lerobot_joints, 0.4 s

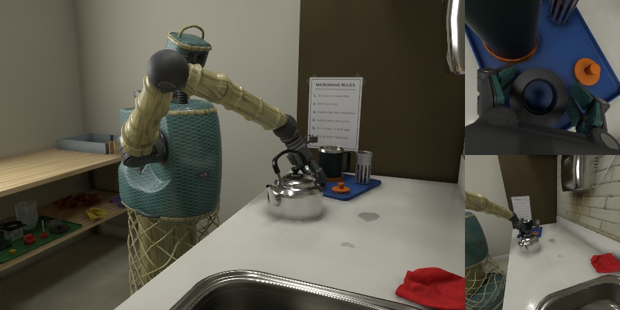R joints 126 12 69 118 -90 -40 -129, 567 255 30, 28 46 -84, 86 -51 0, 96. Torso joints 476. Camera 1461 -789 407, -79 58 -21, 60 80 0
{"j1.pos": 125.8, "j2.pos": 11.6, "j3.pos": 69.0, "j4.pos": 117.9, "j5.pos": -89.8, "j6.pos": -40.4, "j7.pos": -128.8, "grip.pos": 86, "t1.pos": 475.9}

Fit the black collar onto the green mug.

{"j1.pos": 126.8, "j2.pos": 12.5, "j3.pos": 70.8, "j4.pos": 117.2, "j5.pos": -86.2, "j6.pos": -41.9, "j7.pos": -131.5, "grip.pos": 77, "t1.pos": 475.7}
